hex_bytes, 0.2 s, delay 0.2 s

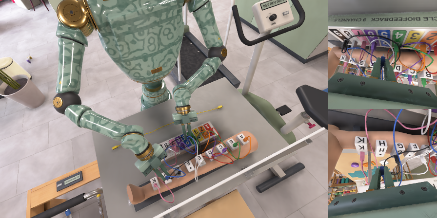R -52 649 107, 48 74 -48, 70 2 72, 11. L 55 710 292, 11 67 -74, 99 -2 13, 11. Base. Camera 825, -7 84 54, 100 9 0

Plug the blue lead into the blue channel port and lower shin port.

805801804800800800FFC8077FE802800800800FF7800800800
